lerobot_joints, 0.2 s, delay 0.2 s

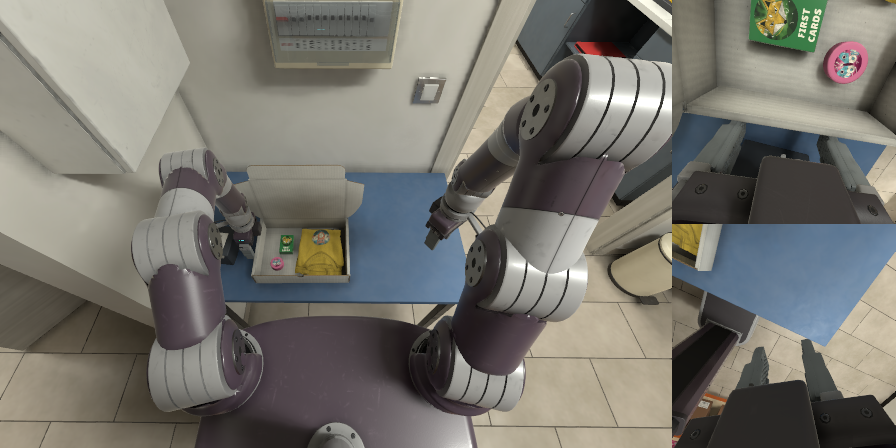R joints 12 28 -6 135 0 23 -49, 360 -252 288, 0 0 -100, 60 -80 0, 40. L joints 12 60 27 74 -1 18 -101, 468 280 56, 0 1 -100, -100 0 0, 84. Torso joints 831. Base. Head 0 58. Camera 12 1 912, 53 0 -85, 0 -100 0
{"right_j1.pos": 12.1, "right_j2.pos": 28.4, "right_j3.pos": -6.3, "right_j4.pos": 135.1, "right_j5.pos": -0.1, "right_j6.pos": 22.7, "right_j7.pos": -49.0, "right_grip.pos": 43, "left_j1.pos": 12.4, "left_j2.pos": 60.0, "left_j3.pos": 27.4, "left_j4.pos": 74.1, "left_j5.pos": -1.0, "left_j6.pos": 18.4, "left_j7.pos": -101.2, "left_grip.pos": 90, "t1.pos": 830.9, "forward.pos": 0.0, "left.pos": 0.0, "turn_left.pos": 0.0, "pan.pos": 0.0, "tilt.pos": 58.0}

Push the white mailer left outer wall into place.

{"right_j1.pos": 12.1, "right_j2.pos": 28.4, "right_j3.pos": -6.3, "right_j4.pos": 135.1, "right_j5.pos": 0.0, "right_j6.pos": 22.7, "right_j7.pos": -49.1, "right_grip.pos": 43, "left_j1.pos": 8.8, "left_j2.pos": 59.3, "left_j3.pos": 28.0, "left_j4.pos": 75.1, "left_j5.pos": 0.5, "left_j6.pos": 17.6, "left_j7.pos": -99.1, "left_grip.pos": 90, "t1.pos": 830.9, "forward.pos": 0.0, "left.pos": 0.0, "turn_left.pos": 0.0, "pan.pos": 0.0, "tilt.pos": 58.0}
